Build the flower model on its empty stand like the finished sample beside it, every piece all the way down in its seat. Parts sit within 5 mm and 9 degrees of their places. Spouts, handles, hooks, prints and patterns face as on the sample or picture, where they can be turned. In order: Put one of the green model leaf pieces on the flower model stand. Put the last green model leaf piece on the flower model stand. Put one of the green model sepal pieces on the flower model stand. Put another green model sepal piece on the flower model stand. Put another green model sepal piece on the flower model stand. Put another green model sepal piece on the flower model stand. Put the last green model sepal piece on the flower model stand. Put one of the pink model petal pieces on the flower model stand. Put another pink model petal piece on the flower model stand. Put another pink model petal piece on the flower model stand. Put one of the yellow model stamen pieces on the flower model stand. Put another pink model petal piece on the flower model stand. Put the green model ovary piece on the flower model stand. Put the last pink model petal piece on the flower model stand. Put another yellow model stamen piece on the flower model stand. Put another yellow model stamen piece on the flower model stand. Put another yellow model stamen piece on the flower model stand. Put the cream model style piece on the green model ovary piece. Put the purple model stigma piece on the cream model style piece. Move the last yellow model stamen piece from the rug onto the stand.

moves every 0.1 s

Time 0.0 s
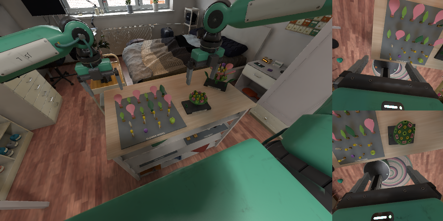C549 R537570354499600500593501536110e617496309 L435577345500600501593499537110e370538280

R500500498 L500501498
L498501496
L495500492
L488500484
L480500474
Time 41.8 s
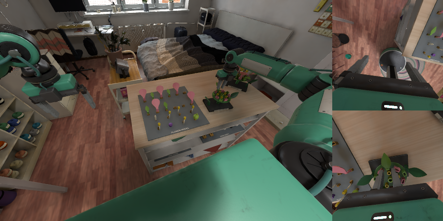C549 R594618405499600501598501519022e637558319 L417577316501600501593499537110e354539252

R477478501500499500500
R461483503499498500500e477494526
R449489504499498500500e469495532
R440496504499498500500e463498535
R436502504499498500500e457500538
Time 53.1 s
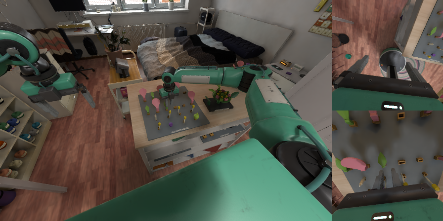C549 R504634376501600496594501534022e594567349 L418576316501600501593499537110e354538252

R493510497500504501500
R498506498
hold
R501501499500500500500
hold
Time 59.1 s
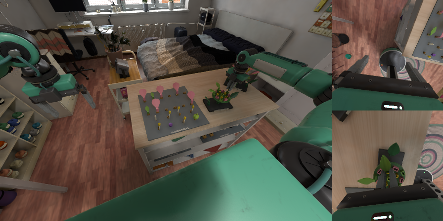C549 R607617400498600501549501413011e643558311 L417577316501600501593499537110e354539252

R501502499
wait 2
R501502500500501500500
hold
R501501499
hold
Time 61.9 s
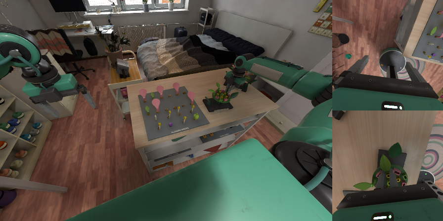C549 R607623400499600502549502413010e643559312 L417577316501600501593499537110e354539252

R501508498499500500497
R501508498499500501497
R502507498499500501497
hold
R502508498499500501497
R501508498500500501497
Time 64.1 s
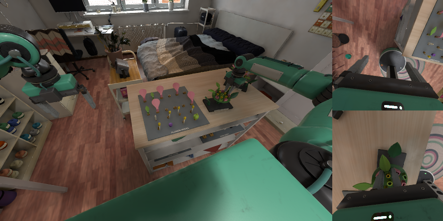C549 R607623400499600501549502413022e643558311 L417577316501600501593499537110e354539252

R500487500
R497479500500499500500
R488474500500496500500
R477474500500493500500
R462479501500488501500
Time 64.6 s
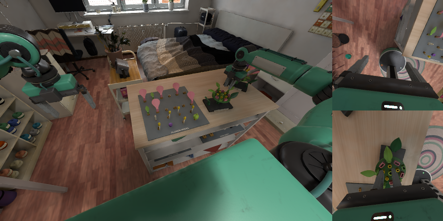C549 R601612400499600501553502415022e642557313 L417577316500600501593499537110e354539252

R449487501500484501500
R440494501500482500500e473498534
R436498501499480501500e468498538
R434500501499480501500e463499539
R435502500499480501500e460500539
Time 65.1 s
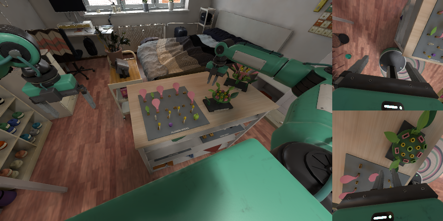C549 R569607401498600500578502438022e631556326 L417577316500600501593499537110e354539252

R435501500500480501500e457499539
R434502500500480501500e452500538
R434503501500480500500e447501537
R435506501499480500500e443503535
R435514500499480500500e439506533
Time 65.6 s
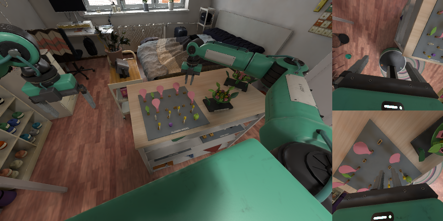C549 R533608401498600498596501471022e609556342 L417577316500600501593499537110e354539252

R435522500500480501500e436509530
R435529500500479501500e433513526
R435533501500480501500e431516521
R437536500500481500500e427519517
R442535500500482500500e430517511
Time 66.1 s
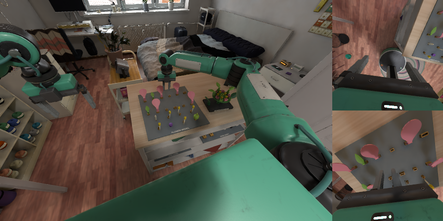C549 R498623401500600496600501508022e580563353 L418577316500600501593499537110e354539252

R450531500500484500500
R460526500500487500500
R473520500500491501500
R484515499500495501500
R493510499501497500500
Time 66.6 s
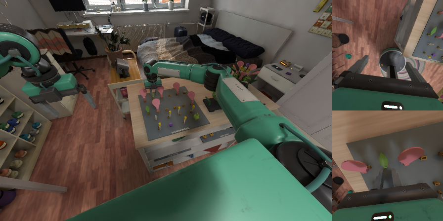C549 R478636402500600495596501529022e559569354 L418577316501600501593499537110e355539252

R498505499
hold
R502501499
R502501500
hold
hold
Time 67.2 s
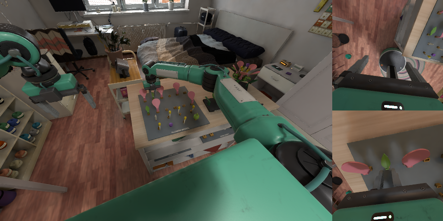C549 R477637402501600496595500530022e558570354 L418577316501600501593499537110e354539252

hold
R502504498499500501500
R502508498
R502511498
R502512498
R502509498
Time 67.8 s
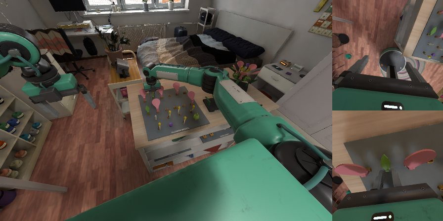C549 R477641401500600495595501530022e558572354 L418577316501600501593499537110e354539252

R502506499
hold
hold
R501500499500500500494
hold
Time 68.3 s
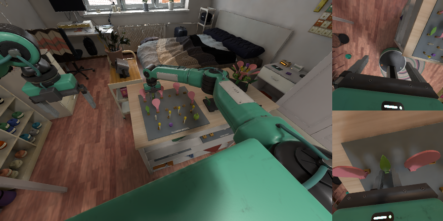C549 R477643401500600495595501530019e558573354 L418577316501600501593499537110e354539252

R501500499500500500494
R502500499500500501494
R502500499500500501496
R502501499
R501501499500500500497
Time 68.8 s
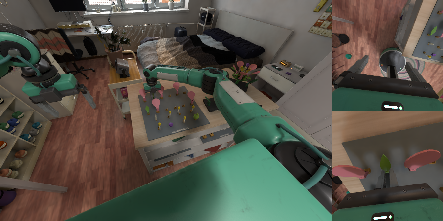C549 R477643402500600495595502530011e558573354 L418577316500600501593499537110e354539252

R501501499500500500497
R501501499500500500497
R501501499500500500497
R501501499500500500497
R501501499500500500497
R501499499500500500497
R502496499500500500497
R502487499500500500497
R504478499500499500497e490489501
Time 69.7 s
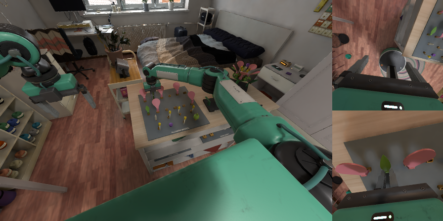C549 R477639401500600495595501530011e558572354 L418577316501600501593499537110e355539252

R512468498500494501500e499484503
R522461496500488501500e511479503
R537457494500479500500
R550457492500471500497
R562463491500465500497
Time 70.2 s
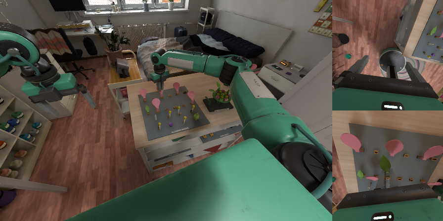C549 R494617399501600497578501562011e575560354 L418576316501600501593499537110e355539252

R568473489500461500497
R570485489500459500497e552491485
R570494489500459500497
R570499489500459500497
R569502488500460501497
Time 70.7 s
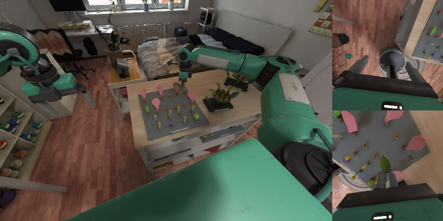C549 R530611393501600500515499599011e608556343 L418576316501600501593499537110e354539252

R570502488500459501497
R569501489500459501497e540497471
R569501489499459500497
R568501488499460500497
R566503488499461501497
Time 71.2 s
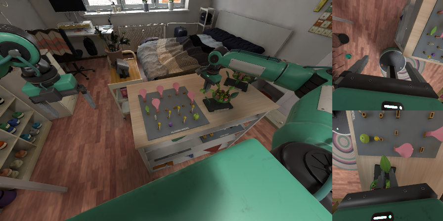C549 R566612388499600501444499583011e634557323 L417577316501600501593499537110e354539252

R563504489499462501497
R555507491500467500497
R545509493500473500497
R532510494499481500497
R521510496499487500497
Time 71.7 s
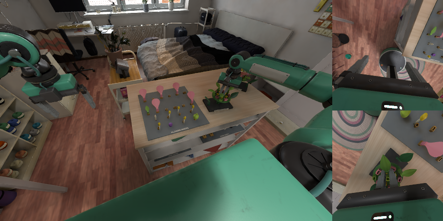C549 R590615384498600500411498546011e646557307 L417577316501600501593499537110e354539252

R512508498500493500497
R506506499500497500497
R502504499500500500497
R501502499500500500497
R501501499501500500497
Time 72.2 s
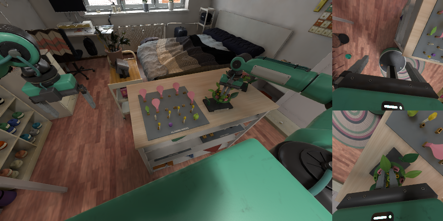C549 R592617384498600500409499542011e647557305 L417577316501600501593499537110e354539252

hold
R501501499500500500500
hold
hold
R502502500
R502501500500500500497
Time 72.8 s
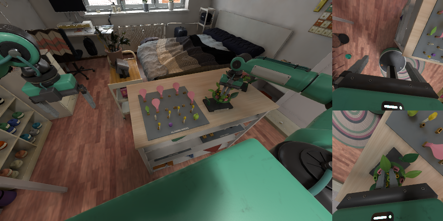C549 R592617384499600500409499542011e647557305 L417577316501600501593499537110e354539252

R502501499500500500497
R501501499500500500497
R501502499500500500497
R501501500500500501497
R502501500500500501497
R502501499500500500497
R501501499500500500497
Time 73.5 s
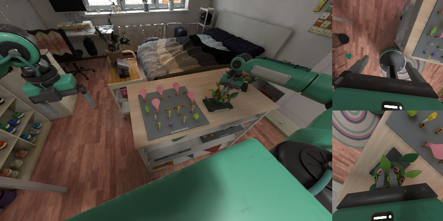C549 R592617384498600500409498542011e647557305 L417577316501600501593499537110e354539252

R501501499500500500497
R501501500500500500497
R502502499500500500497
R502501499500500500497
R502501499500500500497
R501501500500500500497
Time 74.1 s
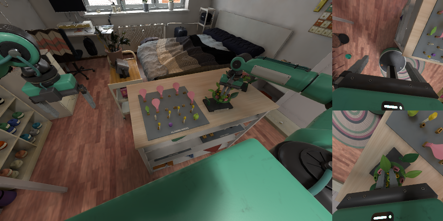C549 R592617384499600500409499542011e647557305 L417577316501600501593499537110e354539252

R501502500500500500497
R501501499500500500497
R501501499500500500497
R502501499500500501497
R502503500500500500497
R502504500500500500497
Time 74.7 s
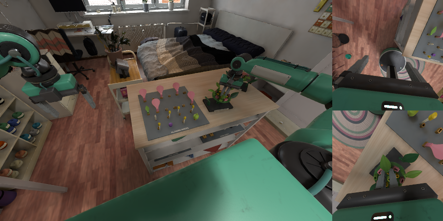C549 R592618384499600500409499542011e647557305 L417577316501600501593499537110e354539252

R501504500
R501505500500500500497
R501505499500500500497
R501506499501500500497
R502508499501500500497
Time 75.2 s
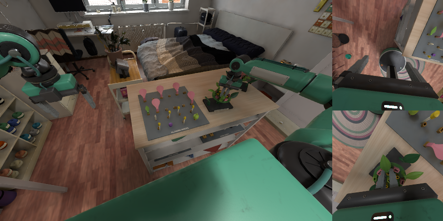C549 R592620384499600500409499542011e647557305 L417577316501600501593499537110e354539252

R502512499
R501513500
R501513500
R501509500
hold
